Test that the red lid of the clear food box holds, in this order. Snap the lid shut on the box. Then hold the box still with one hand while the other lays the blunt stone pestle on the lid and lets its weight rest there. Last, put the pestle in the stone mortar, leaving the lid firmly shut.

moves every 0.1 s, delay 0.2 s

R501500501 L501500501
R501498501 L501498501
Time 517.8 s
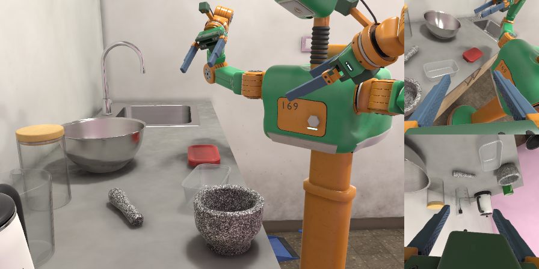C516 R495524494465559428580479444080e513533561 L546527423455545577566459563080e611528397

R501492500e500492500 L501492501e500492500
R501485500e500485500 L501485500e501484500
R502478501e500478500 L502478500e500478500
R502473501e498474499 L502474501e498476500
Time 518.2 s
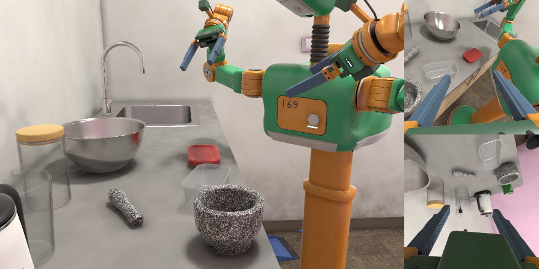C516 R495520493465559428580479444080e513529561 L546523423455545577566459563080e611524397

R501472500e498473498 L501473501e498476500
R501475500e499475499 L501475500e499476500
R501477500e500478500 L501477500e500478500
R501478501e500478500 L501478501e500478500
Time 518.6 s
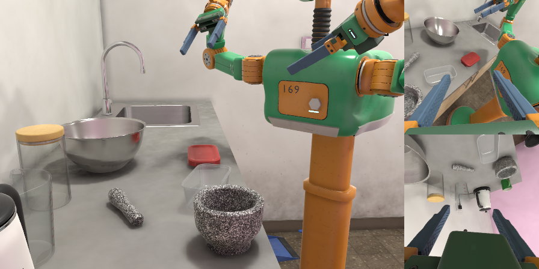C516 R495509494465559428580479444080e513518560 L546512423455545577566459563080e611514397

R502478501e500478500 L501478501e500478500
R502478501e500478500 L501478501e500478500
R501479501e500480500 L501480501e501479500
R501484500e502484502 L502485501e503482500
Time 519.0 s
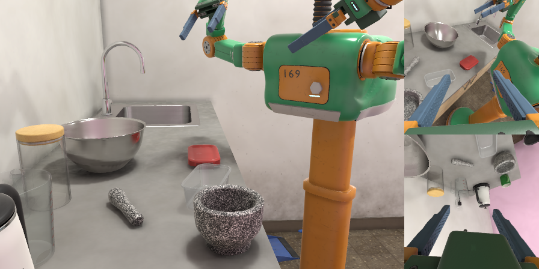C516 R496499494465559428580479444080e513509560 L546502423455545577566459563080e611504397

R501491500e502491502 L502492500e503489500
hold
hold
hold
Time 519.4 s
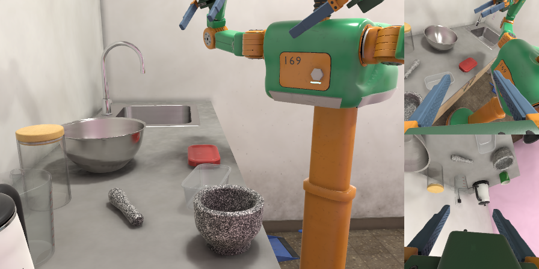C516 R495495493465559428580479444080e513504561 L546498423455545577566459563080e612499397

R501500501
R502500501500500500465 L501499501500500500460
R502503502501499500500 L500502502499501501500
R501507502503498500500 L498507503497503502500
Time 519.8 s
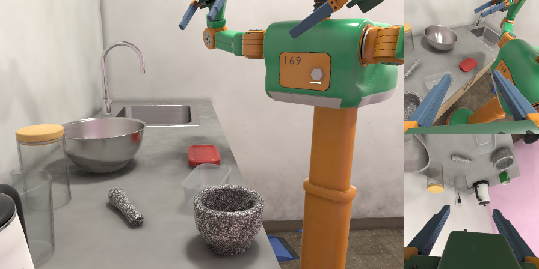C516 R495495493465559428580479444074e513504561 L546498423455545577566459563076e611499397

R500515503507496499500 L494515505495506503500
R499523505511494497500 L491523507493509504500
R499529506513493497500 L488529508491512506500
R499533507515492497500 L487532509489513506500
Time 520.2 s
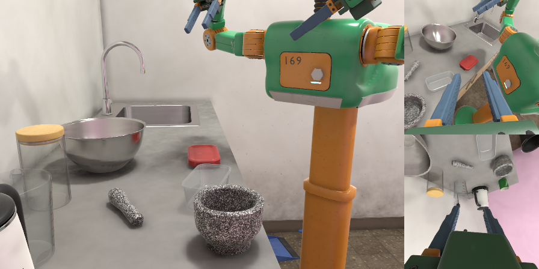C516 R495501495470567432583482447045e513505561 L544505425459549577573467560040e608501396

R499534508516492497500 L487533509488513506500
R499533509515492496500 L487533509489513507500
R500533509515491496500 L487533509489513507500
R500532508516491497500 L487533508489512507500
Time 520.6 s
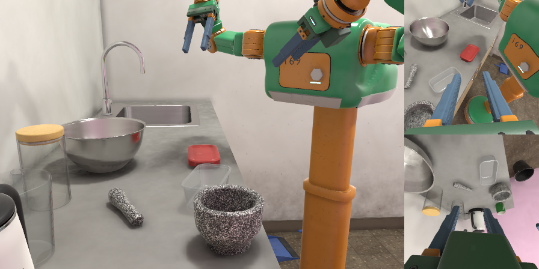C516 R494516497482582445588488454045e513506561 L537519429470558576587483547040e601505396

R499532508516492497500 L487533507489512506500
R498531508515492497500 L487533507489513506500
R497531509515491497500 L487533508489513507500
R497531509515491497500 L487533508489513507500
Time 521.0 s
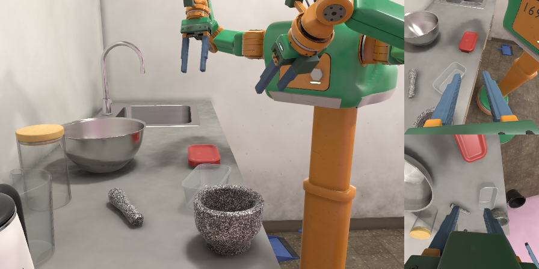C516 R493530501494593464593492464045e511505560 L531533432479567571595498531040e592509397

R498530508515492497500 L487532507489512507500
R498530508515492498500 L486533507488512507500
R499530508515491498500 L486533507488513507500e481504508
R499530508515491497500 L486532507489513507500
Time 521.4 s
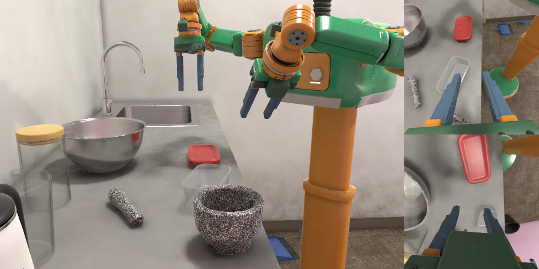C516 R491544504502599486597494475045e506504557 L524548436485576563599511510040e584513400

R500531509515492497500 L486532506489512507500
R500531509515492497500 L486533507489512507500
R499530508515491498500 L487532507489512507500
R499529508514491498500 L487529506490512506500
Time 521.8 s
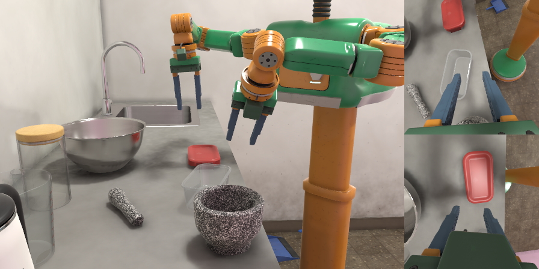C516 R490558508509599510599493486045e499506550 L518563439488584553597521488040e576516404

R499528508514491497500 L490524504492510505500
R498528508515491497500 L493516503494506504500
R498528509513492498500 L497509502496503503500
R499527510511493498500
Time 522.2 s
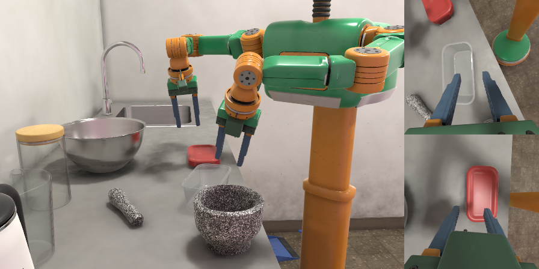C516 R489571512512594533599489498045e492512541 L513573442489589544592525471040e570519409

R501525513508496499500 L502500500500500500500
R504523516504497500500
R504518515
R503512511 L502499501
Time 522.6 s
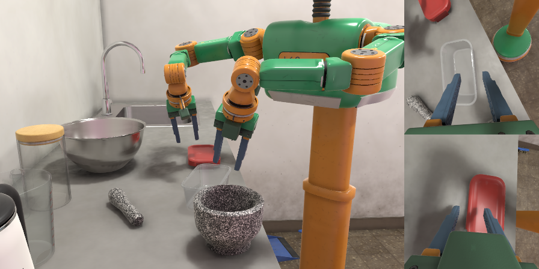C516 R489582517511588546599486503045e491517538 L512574441489590543592526470040e570519409

R503506506
hold
hold
hold
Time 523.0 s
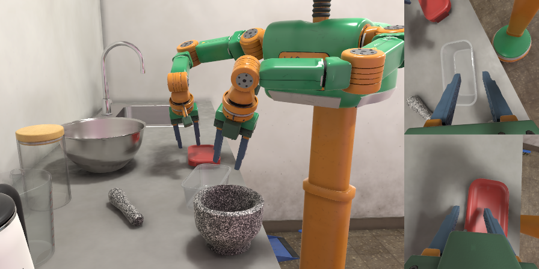C516 R489586521511588546599486504045e492516540 L512574442489590543592526470040e570519409

hold
hold
hold
R503500500 L503500501
hold
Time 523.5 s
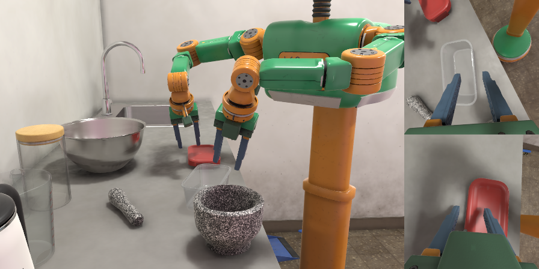C516 R489586520511588546599486504045e492516540 L512574442489590543592526470040e570519409

L503500500
hold
hold
hold
R501500500
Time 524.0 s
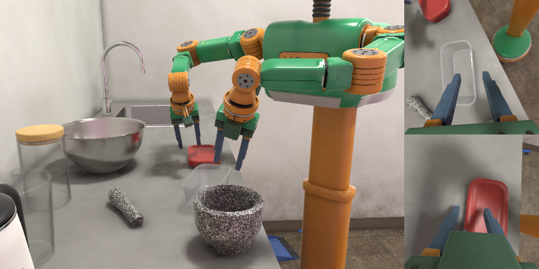C516 R490586520511588546599486504045e492516540 L513574442489590543592526470040e570519409

R501502501
R501504501500501500500
R502505501
R502505501
R502505501501500500500
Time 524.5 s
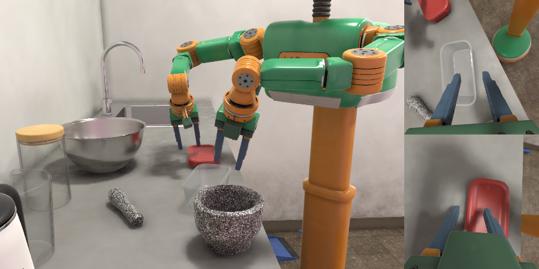C516 R490587521511588545599486503045e492517540 L513574442489590543592526470040e570519409

R501505501
R501505501
R501505500
R502505500
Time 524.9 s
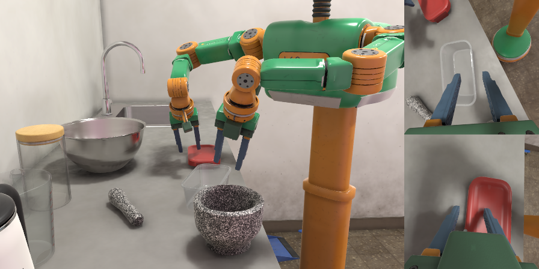C516 R489590521511588546599486503045e492518539 L512574442489590543592526470040e570519409

R502505500500501500500
R501505500
R501505500
R501499500
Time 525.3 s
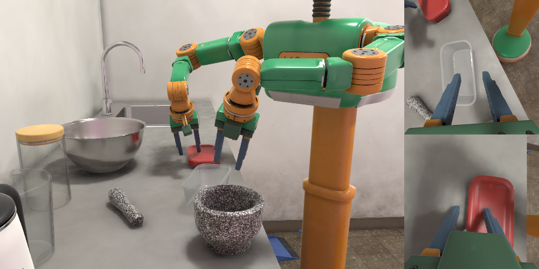C516 R490592521512588547599485502045e491519539 L513574442489590543592526470040e570519409

R501499500
hold
hold
hold
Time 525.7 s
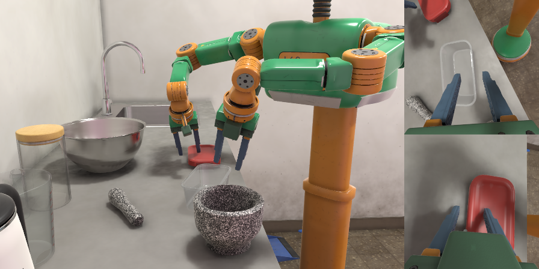C516 R489592521512588546599485502045e492519539 L512574442489590543592526470040e570519409

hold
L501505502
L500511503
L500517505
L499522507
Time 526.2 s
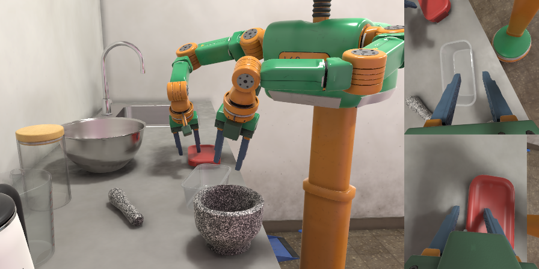C516 R490592521512588546599486502045e492519539 L512576442489590543592526470040e570520410

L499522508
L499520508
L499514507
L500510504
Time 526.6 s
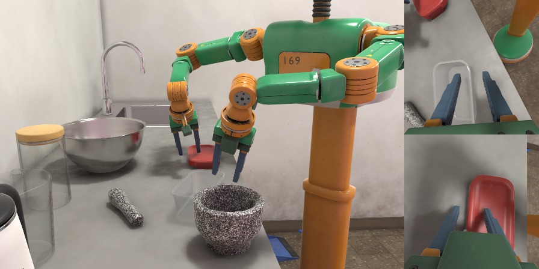C516 R489592521512588546599486502045e492519539 L511585445489590543592526470040e568525413

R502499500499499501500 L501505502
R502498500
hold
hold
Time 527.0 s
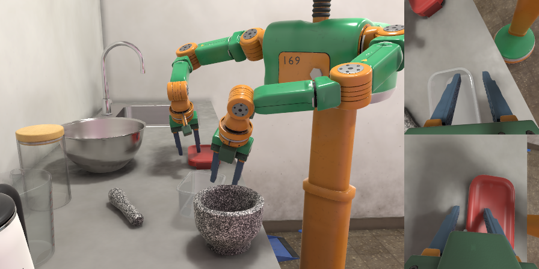C516 R490592521511588546599486503045e492518539 L511588447489590543592526470040e568526414

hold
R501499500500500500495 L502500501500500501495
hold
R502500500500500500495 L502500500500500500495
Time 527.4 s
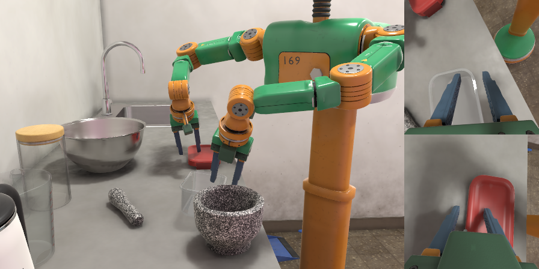C516 R490591521511588546599486503043e492518539 L511588447489590543592526470040e568526413

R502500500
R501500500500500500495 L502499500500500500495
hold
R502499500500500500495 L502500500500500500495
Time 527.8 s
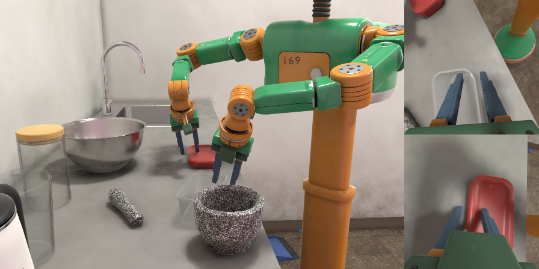C516 R490591521511588546599486503030e492518539 L511588447489590543592526470026e568526413

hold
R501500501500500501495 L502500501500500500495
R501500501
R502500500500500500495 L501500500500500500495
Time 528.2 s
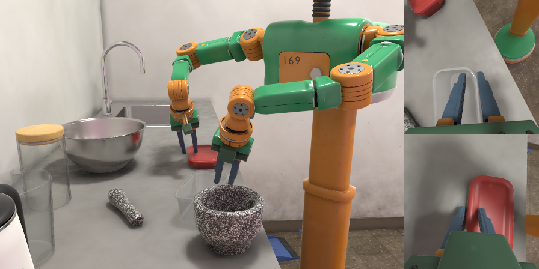C516 R490591521511588546599486503020e492518539 L511588447489590543592526470017e568526414

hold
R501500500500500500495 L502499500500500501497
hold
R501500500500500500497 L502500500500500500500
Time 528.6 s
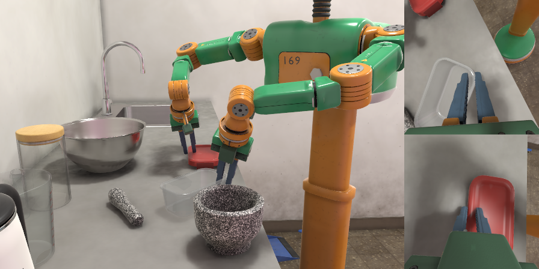C516 R490591521511588546599486503012e492518539 L511588447489590543592526470010e568526413

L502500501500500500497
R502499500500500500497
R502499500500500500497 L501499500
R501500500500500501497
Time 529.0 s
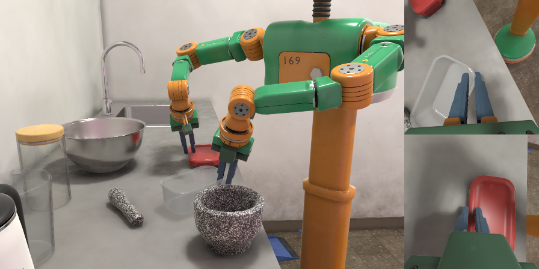C516 R490591521511588546599486503012e492518539 L511588447488590543592526470009e568526413

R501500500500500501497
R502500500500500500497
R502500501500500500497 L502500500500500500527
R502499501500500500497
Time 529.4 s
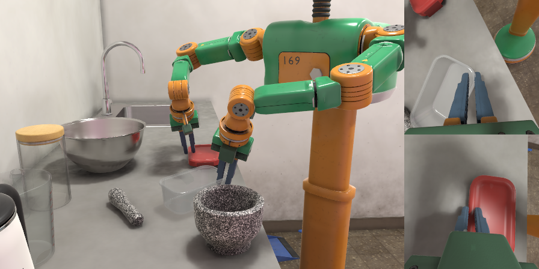C516 R489591521511588546599487503011e492518539 L511588447488590543592526470009e568526413

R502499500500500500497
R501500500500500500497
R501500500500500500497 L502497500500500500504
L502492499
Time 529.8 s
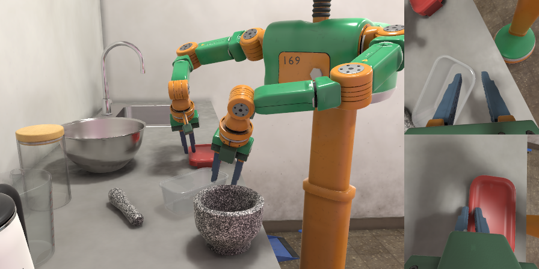C516 R490591521511588546599486503011e492518539 L511588447489590543592526470036e568526414

R502499500500500500497 L502485498499500501500
L503477497
L502475496496501503500
R501500500 L501478496493503505500
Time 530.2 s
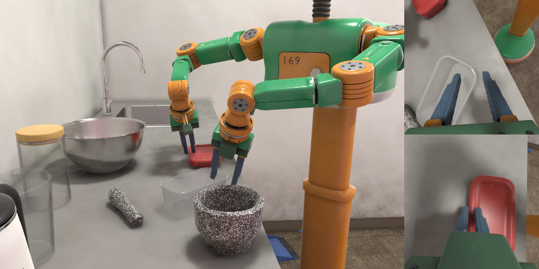C516 R490591521511588546599486503011e492518539 L511584446488590542592526470040e569523411

L500483496489504507500
L499488495487504508500
L499492495486505509500
L499495495485505510500
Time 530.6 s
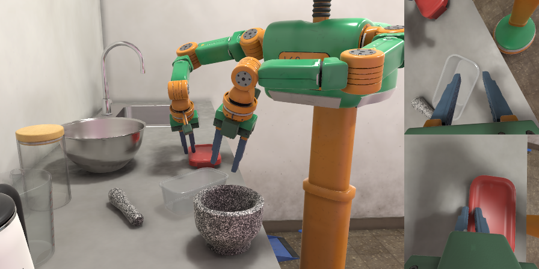C516 R490591521511588546599486503011e492518539 L510575444482593531588530462040e570517408

L499496495485505510500
L499497494485505510500
L498499494485505510500
L498500495485505510500
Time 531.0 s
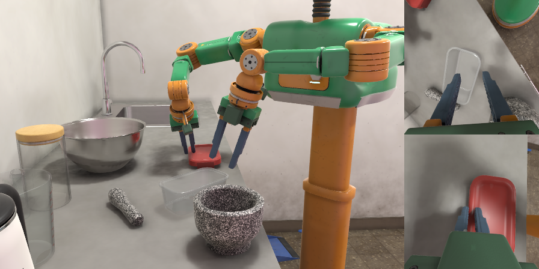C516 R490591521511588546599486503011e492518539 L509572442469594512580532449040e571513407

L498501495485505509500
L498503495485505509500
L499505495486504509500
L500506495486504509500
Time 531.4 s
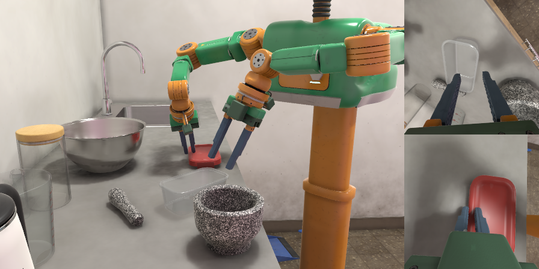C516 R490591521511588546599486503011e492518539 L507573440456589494571531436040e570512408

L499505496488504508500
L499504498492503506500
L501502499496501503500
L502501499498500501500
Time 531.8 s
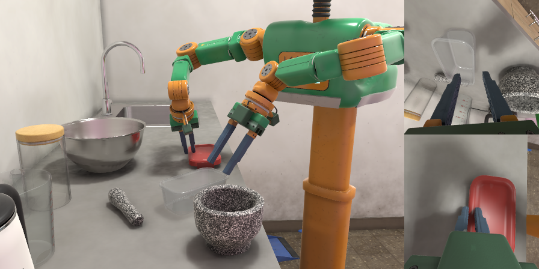C516 R490591521511588546599486503011e492518539 L506575438444581481563527427040e569514409

hold
hold
hold
L498504499
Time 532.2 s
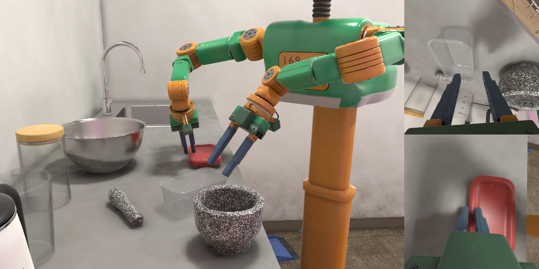C516 R490591521511588546599486503011e492518539 L506576438442579479562526426040e569514409

L495508497
L491514494500501500500
L487518493
L487518494
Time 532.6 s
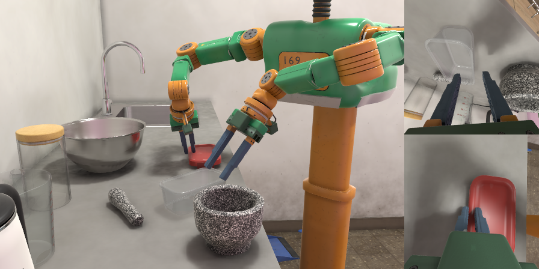C516 R490591521511588546599486503011e492518539 L504579436443579480562526426040e568516410

L489516495501500500500
L493512496
L496508498
hold
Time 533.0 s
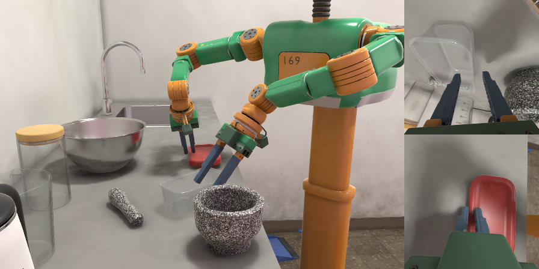C516 R489591521511588546599486503011e492518539 L498586434443580480562526426040e567520412

hold
L501500500
L501500500
L502500500500500500495
hold
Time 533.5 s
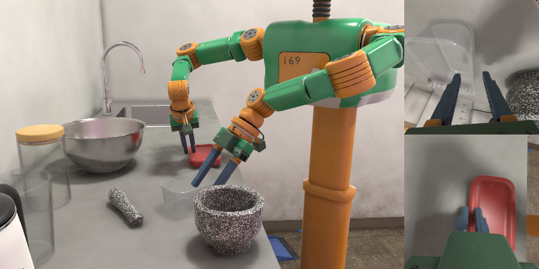C516 R490591521511588546599486503011e492518539 L497587434443580480562526426040e567521413

L501500500500500500495
hold
L502499501500500501495
hold
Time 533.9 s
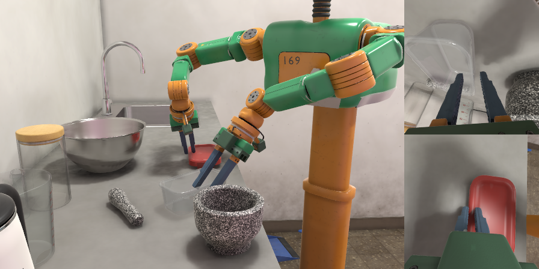C516 R490591521511588546599486503011e492518539 L497587434443580480562526426031e567521413

L502500500500500500495
R502499500500500500497
L501500500500500500495
hold
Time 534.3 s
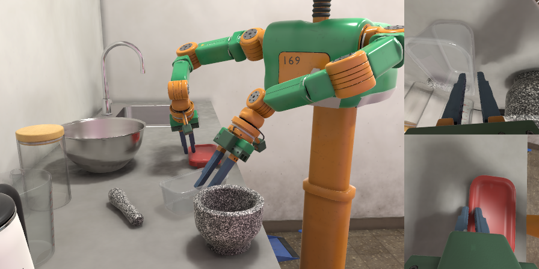C516 R490591521511588546599486503011e492518539 L497587434442579480562526426021e567521413

L502499500500500500495
hold
L502500500500500500497
L501500500
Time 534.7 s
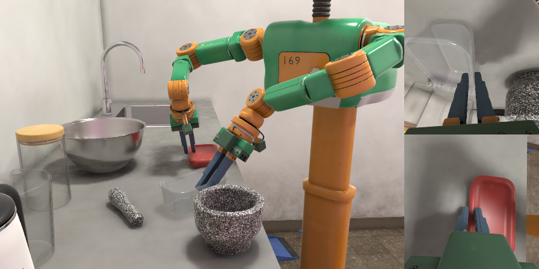C516 R490591521511588546599486503011e492518539 L497587434443579480562526426011e567521413

L501500500500500500497
R501500500
hold
hold
hold
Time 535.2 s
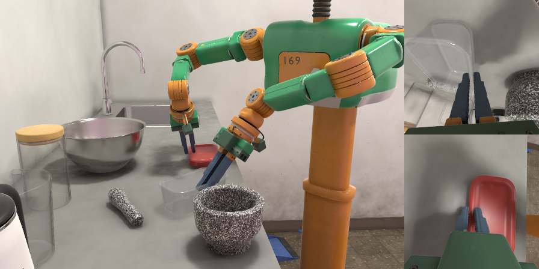C516 R490591521511588546599486503011e492518539 L497587434443580480562526426007e567521413

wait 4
L501496500500501501500
L501491500500502501500
L501485501500505500500
L501482503500509500500
L501484504500514500500
L500489505500517500500
